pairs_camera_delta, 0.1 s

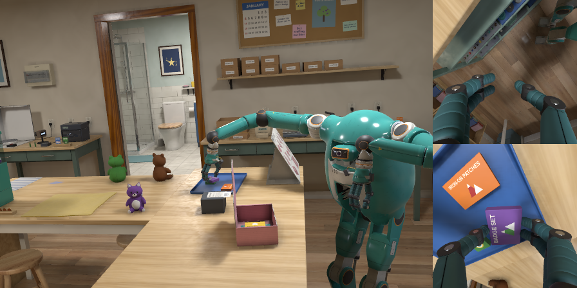R -29 187 2308, -5 95 32, -69 20 -69, 50, tips 0 -34 145, 12 33 146, -12 33 146. L 548 234 1569, -3 99 12, 82 -5 58, 32, tips 0 25 146, 12 -24 147, -12 -25 147. Base. Camera 732, -8 -98 -21

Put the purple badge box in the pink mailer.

R: position x=+22 y=-11 z=-39 rotation rx=+0.2 ry=-3.5 rz=-1.0 grip=-15 thumb thumb_x=+0 thumb_y=+10 thumb_z=-2 index index_x=+0 index_y=-8 index_z=-1 middle middle_x=+0 middle_y=-8 middle_z=-1 | L: position x=+0 y=+1 z=+0 rotation rx=+0.1 ry=+0.0 rz=+0.0 grip=-1 thumb thumb_x=+0 thumb_y=+0 thumb_z=+0 index index_x=+0 index_y=-1 index_z=+0 middle middle_x=+0 middle_y=+0 middle_z=+0 | base forward=+0 left=+0 turn_left=+0.0
